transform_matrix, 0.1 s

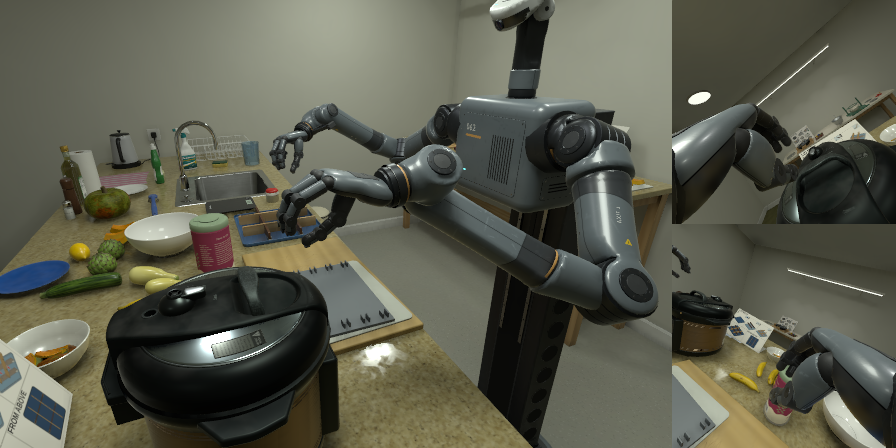R 555 -366 321, 28 46 -84, 85 30 44, 27, tips 17 25 124, 25 68 125, 6 68 125, -13 40 67. L 670 259 383, 71 2 -70, -70 -2 -72, 28, tips 16 -24 123, 26 -69 125, 6 -69 125, -15 -70 121. Base. Camera 778 748 598, -29 -87 -39, -94 33 -2
right matrix: -0.457 0.846 0.276 0.555 0.834 0.299 0.464 -0.366 0.310 0.442 -0.842 0.321; gripper: 0.027; thumb: 0.017 0.025 0.124; index: 0.025 0.068 0.125; middle: 0.006 0.068 0.125; ring: -0.013 0.040 0.067
left matrix: 0.026 -0.699 0.715 0.670 -1.000 -0.019 0.018 0.259 0.001 -0.715 -0.699 0.383; gripper: 0.028; thumb: 0.016 -0.024 0.123; index: 0.026 -0.069 0.125; middle: 0.006 -0.069 0.125; ring: -0.015 -0.070 0.121
base: 0.000 0.000 0.000

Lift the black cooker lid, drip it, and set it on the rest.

right matrix: -0.457 0.846 0.276 0.556 0.834 0.299 0.464 -0.366 0.310 0.442 -0.841 0.321; ring: -0.013 0.040 0.066
left matrix: 0.026 -0.699 0.715 0.671 -1.000 -0.019 0.018 0.258 0.001 -0.715 -0.699 0.382; gripper: 0.029; index: 0.025 -0.069 0.125; middle: 0.006 -0.070 0.125
